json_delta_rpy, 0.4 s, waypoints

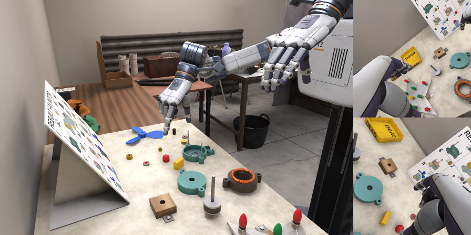R 667 -59 152, 0 0 -100, 88 47 0, 68, tips 15 -11 123, 15 102 125, 6 44 74, -10 41 66, -21 39 60. L 511 185 322, 0 0 -100, -100 0 0, 96, tips 15 12 123, 21 -106 124, 4 -106 125, -13 -107 122, -28 -104 102. Base. Camera 942 578 462, -36 -85 -38, -92 40 -2

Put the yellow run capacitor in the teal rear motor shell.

{"right": {"position": {"x": -0.1, "y": 0.0, "z": -46.2}, "grip": 0.37, "thumb": {"thumb_x": 0.1, "thumb_y": 22.8, "thumb_z": 0.9}, "index": {"index_x": 0.1, "index_y": -23.9, "index_z": 0.5}, "middle": {"middle_x": 0.0, "middle_y": -0.2, "middle_z": 0.3}, "ring": {"ring_x": -0.3, "ring_y": -0.7, "ring_z": 0.1}, "little": {"little_x": 0.3, "little_y": 0.1, "little_z": -0.1}}, "left": {"position": {"x": 0.0, "y": -0.1, "z": 0.0}}, "base": {"forward": 0.1, "left": 0.0, "turn_left": 0.0}}
